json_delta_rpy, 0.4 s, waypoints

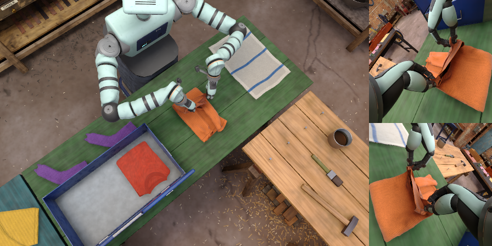R 507 -61 129, -21 0 -98, 86 47 -18, 0, tips 13 39 104, 17 53 104, 3 51 105. L 510 67 129, -20 0 -98, -87 47 18, 0, tips 13 -42 103, 18 -54 105, 4 -45 103. Base. Camera 895 -414 1470, -23 20 -95, 61 79 2

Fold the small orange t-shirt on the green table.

{"right": {"position": {"x": 3.1, "y": 0.0, "z": -1.9}, "rotation": {"roll": 0.0, "pitch": 0.2, "yaw": -0.1}, "thumb": {"thumb_x": 2.4, "thumb_y": 20.0, "thumb_z": -9.9}, "index": {"index_x": -0.8, "index_y": -11.2, "index_z": -4.2}, "middle": {"middle_x": 0.3, "middle_y": -7.7, "middle_z": -3.1}}, "left": {"position": {"x": 2.9, "y": 0.0, "z": -1.9}, "rotation": {"roll": 0.0, "pitch": 0.2, "yaw": 0.0}, "thumb": {"thumb_x": 2.2, "thumb_y": -16.5, "thumb_z": -8.7}, "index": {"index_x": -1.4, "index_y": 12.5, "index_z": -4.3}, "middle": {"middle_x": 0.1, "middle_y": 1.5, "middle_z": -0.7}}}
